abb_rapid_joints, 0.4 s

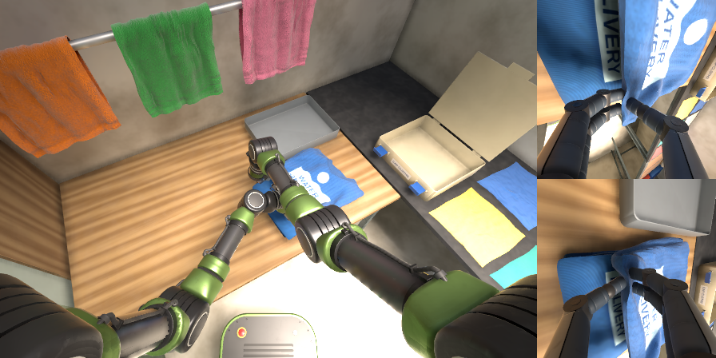R joints -24 35 47 9 -76 74, 670 -12 115, 42 -36 -84, 47 -70 53, 3, tips 0 -9 142, 12 10 145, -12 12 146. L joints -25 6 78 69 -44 109, 511 -117 115, 11 -51 -85, 43 -75 51, 1, tips 0 7 142, 12 -11 145, -12 -11 145. Torso joints 773. Base. Head 0 57. Camera 104 0 965, 54 0 -84, 0 -100 0
T_ROB_R: MoveAbsJ [-24.4,34.9,46.6,9.1,-76.3,73.7], vmax, fine, tool0;
T_ROB_R: g_MoveTo 2.5;
T_ROB_R: Set_thumb [0.0,-8.6,142.4];
T_ROB_R: Set_index [11.5,10.4,145.4];
T_ROB_R: Set_middle [-11.5,11.6,145.5];
T_ROB_L: MoveAbsJ [-24.6,5.6,78.2,68.8,-43.5,109.4], vmax, fine, tool0;
T_ROB_L: g_MoveTo 0.6;
T_ROB_L: Set_thumb [0.0,7.0,142.1];
T_ROB_L: Set_index [11.5,-10.5,145.2];
T_ROB_L: Set_middle [-11.5,-10.9,145.4];
Set_torso [772.5];
Set_base [0.0,0.0,0.0];
Set_head [0.1,57.4];

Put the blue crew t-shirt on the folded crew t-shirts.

T_ROB_R: MoveAbsJ [-26.7,35.6,40.8,13.6,-71.1,73.4], vmax, fine, tool0;
T_ROB_R: g_MoveTo 0.0;
T_ROB_R: Set_thumb [0.0,6.8,134.1];
T_ROB_R: Set_index [11.5,-4.1,139.2];
T_ROB_R: Set_middle [-11.5,-4.1,138.5];
T_ROB_L: MoveAbsJ [-23.3,3.7,79.4,58.9,-47.6,116.0], vmax, fine, tool0;
T_ROB_L: g_MoveTo 0.0;
T_ROB_L: Set_thumb [0.0,-7.9,134.5];
T_ROB_L: Set_index [11.5,3.8,138.7];
T_ROB_L: Set_middle [-11.5,3.6,138.7];
Set_base [0.0,-0.2,0.0];
